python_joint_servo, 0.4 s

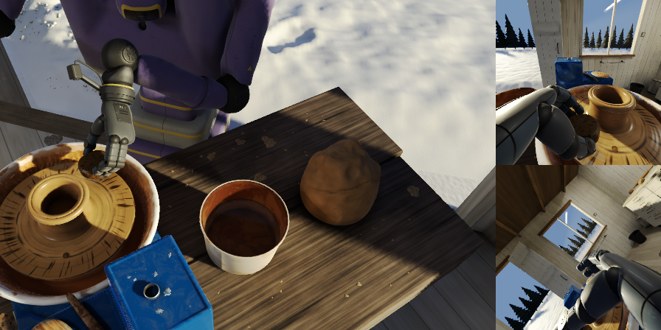R joints 27 29 -2 116 -93 44 -121, 529 -184 330, 5 99 14, 100 -5 0, 83, tips 17 -11 104, 26 92 107, 7 92 107. L joints 41 2 -42 109 158 99 -81, 571 57 174, 55 -36 -75, -61 -79 -7, 42, tips 17 -10 106, 26 -68 107, 7 -68 107. Torso joints 300. Camera 1007 399 855, -60 -7 -80, -23 97 8
right.servo_j([0.473, 0.507, -0.033, 2.020, -1.629, 0.765, -2.108])
right.gripper.move(0.083)
right.move_thumb(0.017, -0.011, 0.104)
right.move_index(0.026, 0.092, 0.107)
right.move_middle(0.007, 0.092, 0.107)
left.servo_j([0.721, 0.027, -0.736, 1.909, 2.765, 1.721, -1.419])
left.gripper.move(0.042)
left.move_thumb(0.017, -0.010, 0.106)
left.move_index(0.026, -0.068, 0.107)
left.move_middle(0.007, -0.068, 0.107)
torso.move(0.300)

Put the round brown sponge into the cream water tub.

left.servo_j([0.702, 0.142, -0.609, 2.040, 2.872, 1.736, -1.514])
left.gripper.move(0.038)
left.move_thumb(0.017, -0.013, 0.106)
left.move_index(0.026, -0.066, 0.107)
left.move_middle(0.007, -0.066, 0.107)
